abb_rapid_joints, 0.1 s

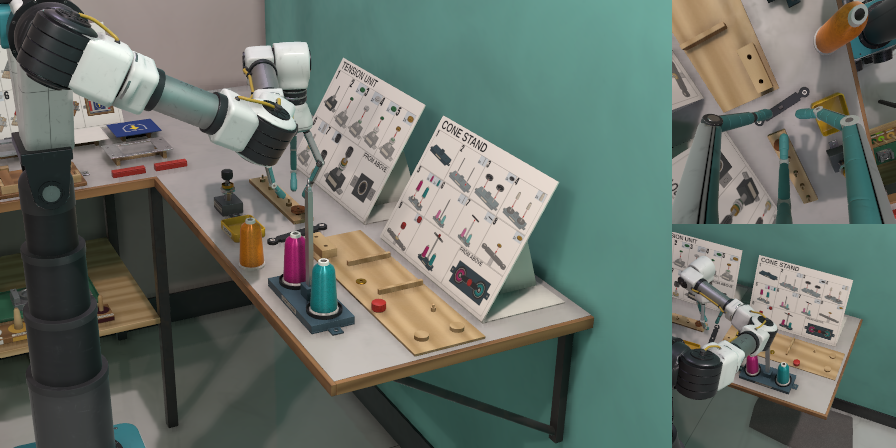R joints 61 5 -77 87 60 -97 -53, 537 115 110, -1 -1 -100, -64 77 0, 41, tips 0 -27 199, 23 13 200, -23 13 200. Torso joints 452. Base. Camera -213 -1968 1037, 34 84 -41, 93 -38 0
MoveAbsJ [60.6,5.1,-77.3,86.7,59.9,-97.3,-53.3], vmax, fine, tool0;
g_MoveTo 40.7;
Set_thumb [0.0,-27.2,199.2];
Set_index [23.1,13.3,199.5];
Set_middle [-22.8,13.3,199.5];
Set_torso [452.0];
Set_base [0.0,0.0,0.0];

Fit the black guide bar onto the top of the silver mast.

MoveAbsJ [55.4,2.5,-76.3,80.5,53.4,-94.1,-33.5], vmax, fine, tool0;
g_MoveTo 40.1;
Set_index [23.5,13.8,199.4];
Set_middle [-22.6,13.8,199.2];
Set_base [0.0,0.1,0.0];
